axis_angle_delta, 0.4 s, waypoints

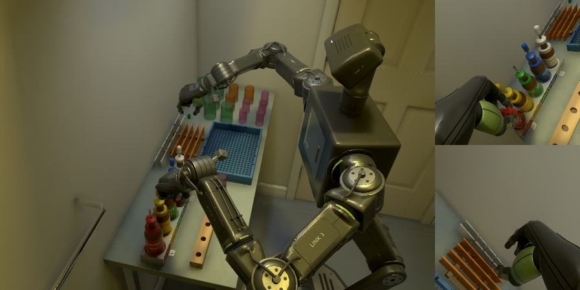R 476 -352 226, 9 -21 -97, 99 -4 10, 20, tips 15 22 124, 15 72 126, 6 44 74, -10 40 66, -21 39 60. L 490 100 232, -1 0 -100, -73 68 0, 3, tips 15 -34 124, 16 -58 126, 7 -44 65, -10 -42 58, -22 -41 52. Base. Camera 410 800 1021, -3 -77 -64, -100 2 2

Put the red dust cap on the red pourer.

right position: -0.1 -7.8 -4.1; rotation: 0.13 0.04 -0.99 16.5; gripper: 2.0; thumb: 0.0 0.0 0.0; index: 0.0 0.0 0.0; middle: 0.0 0.0 0.0; ring: 0.0 0.0 0.0; little: 0.0 0.0 -0.1
left position: 7.3 2.1 2.5; rotation: 0.04 -0.02 1.00 11.9; gripper: 0.0; thumb: 0.1 -0.7 -0.2; index: 0.1 0.7 -0.2; middle: 0.0 0.0 0.1; ring: 0.0 0.0 0.0; little: 0.0 0.0 0.0
base: -0.1 -0.1 0.0
